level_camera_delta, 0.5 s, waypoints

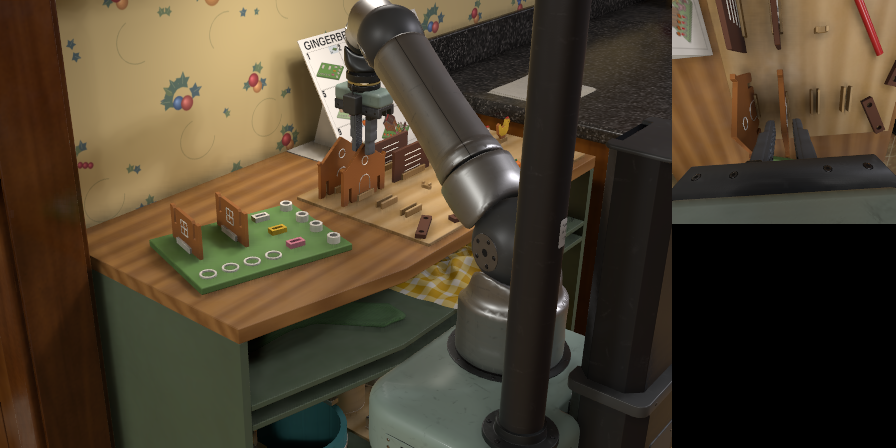R 51 631 1699, 0 100 0, 75 0 -66, 22. Base. Camera 748, 0 43 90, 100 1 0

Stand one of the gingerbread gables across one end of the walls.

R501512500
